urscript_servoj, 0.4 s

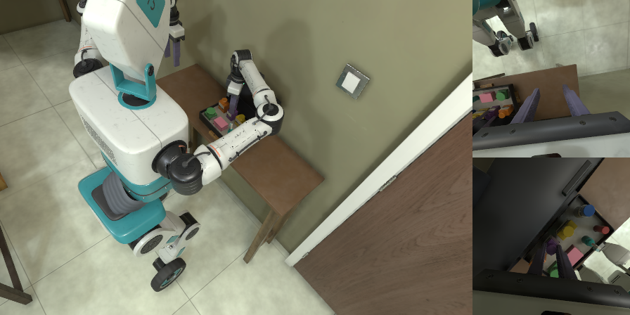R joints 96 7 -93 72 -83 89 127, 504 6 87, 0 0 -100, -88 -48 0, 25. L joints 104 62 -80 108 104 -109 45, 406 306 198, 0 0 -100, 7 100 0, 60. Torso joints 290. Base. Camera -204 -559 980, 48 33 -81, 71 -69 14
servoj([1.6769, 0.1176, -1.6301, 1.2554, -1.4568, 1.5557, 2.2084]) # right
rq_move(204) # right
servoj([1.8137, 1.0850, -1.4015, 1.8915, 1.8101, -1.8972, 0.7813]) # left
rq_move(136) # left
set_torso([0.290])
set_base([0.000, 0.000, 0.0000])

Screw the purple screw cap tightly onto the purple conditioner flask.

servoj([1.6770, 0.1184, -1.6367, 1.2531, -1.4475, 1.5506, 2.4721]) # right
rq_move(255) # right
set_base([0.000, 0.000, -0.0002])
